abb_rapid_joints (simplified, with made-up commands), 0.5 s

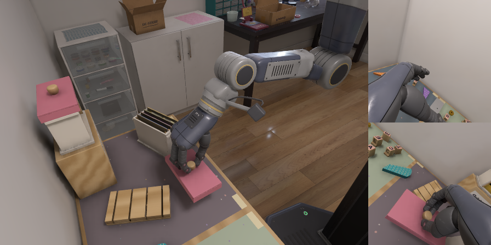R joints 7 5 -12 96 6 -59 -7, 503 -148 88, 8 2 -100, 98 19 9, 14, tips 16 32 124, 24 61 125, 6 61 126, -10 40 61, -21 40 55. L joints 31 -21 2 129 25 -40 41, 429 323 271, 80 -33 -50, -44 -89 -13, 96, tips 15 12 123, 21 -106 124, 4 -106 125, -13 -107 122, -28 -104 102. Torso joints 739. Base. Camera 611 196 511, -22 -74 -63, -94 34 -8
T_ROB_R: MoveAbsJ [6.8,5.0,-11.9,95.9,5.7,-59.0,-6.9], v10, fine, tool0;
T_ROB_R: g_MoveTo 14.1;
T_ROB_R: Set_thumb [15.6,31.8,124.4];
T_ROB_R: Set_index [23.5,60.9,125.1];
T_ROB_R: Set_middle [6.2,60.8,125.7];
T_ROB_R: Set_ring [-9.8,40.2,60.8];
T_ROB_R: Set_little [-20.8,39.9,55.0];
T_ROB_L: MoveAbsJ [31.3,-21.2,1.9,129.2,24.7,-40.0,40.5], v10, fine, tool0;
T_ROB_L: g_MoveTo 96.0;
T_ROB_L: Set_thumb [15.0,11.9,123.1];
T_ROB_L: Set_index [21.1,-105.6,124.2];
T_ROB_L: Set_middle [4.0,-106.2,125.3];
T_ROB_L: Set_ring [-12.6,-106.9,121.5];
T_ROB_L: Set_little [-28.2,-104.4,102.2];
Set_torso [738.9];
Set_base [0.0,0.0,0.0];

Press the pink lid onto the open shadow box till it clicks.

T_ROB_R: MoveAbsJ [16.7,16.9,-5.1,100.6,22.6,-80.3,-27.6], v300, fine, tool0;
T_ROB_R: g_MoveTo 0.0;
T_ROB_R: Set_thumb [16.4,48.9,118.4];
T_ROB_R: Set_index [22.5,54.0,123.0];
T_ROB_R: Set_middle [6.2,51.9,121.7];
T_ROB_R: Set_ring [-9.8,41.2,57.1];
T_ROB_R: Set_little [-20.9,40.1,52.3];
T_ROB_L: MoveAbsJ [31.3,-21.3,1.8,129.2,24.6,-40.0,40.5], v10, fine, tool0;
Set_base [0.0,0.1,0.0];
